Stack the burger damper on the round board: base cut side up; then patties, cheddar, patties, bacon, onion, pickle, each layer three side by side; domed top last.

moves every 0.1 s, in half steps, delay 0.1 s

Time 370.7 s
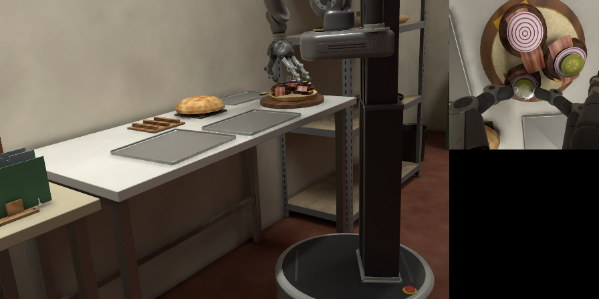C517 R555582760500600500569500427038t500468658i530624657m500530660r470624657e531435704

hold
hold
R501482498
R501462498t500497500m500503500
R501442498t500493505m500511510
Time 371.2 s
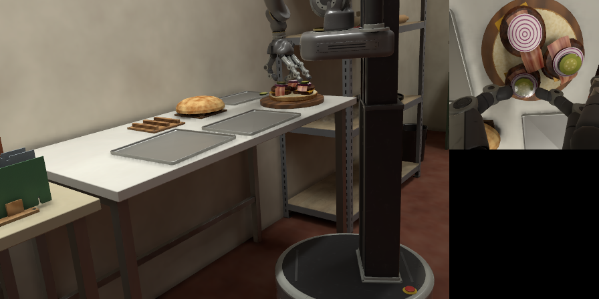C517 R555579760500600500569500427040t500468658i530625657m500531661r470625657e531434702

R499434502t500488514m500511514
R495450513500498500500t500489515
R492474530498494499500m500505507
R483500557498490499500
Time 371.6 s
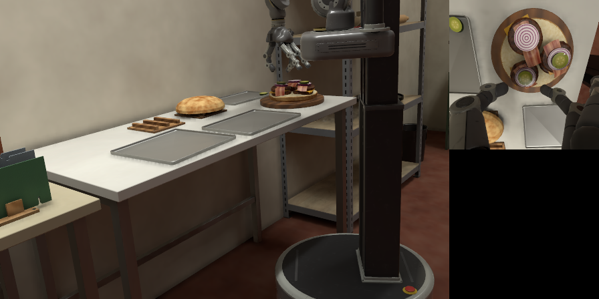C517 R554567761500600501570500428064t500455672i530625657m500543674r470625657e534428695

R476518583500488500500t500497502
R470524600500484500500t500500499
R468526608500482500500t500500499
R468526613502482501500
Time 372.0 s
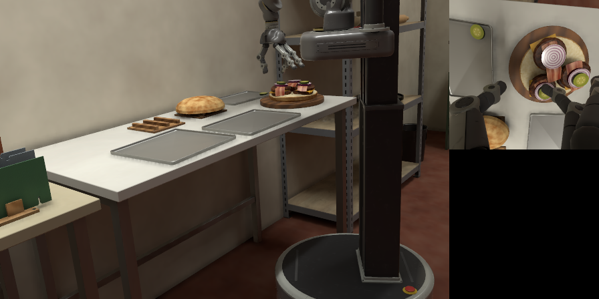C517 R549571780501600499577499436070t500452675i530625657m500545677r470625657e530436705

R467526615502482501500
R467526615502482501500
R468528613501482503500
R471538603502482504500
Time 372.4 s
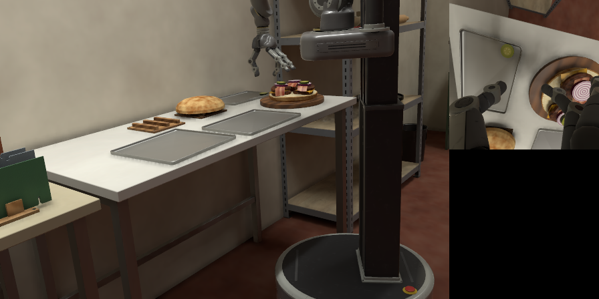C517 R542577805501600499585498447070t500452675i530625657m500545677r470625657e529452722

R473546591503484502500
R479546564503490502500
R488536537503494502500
R496520516
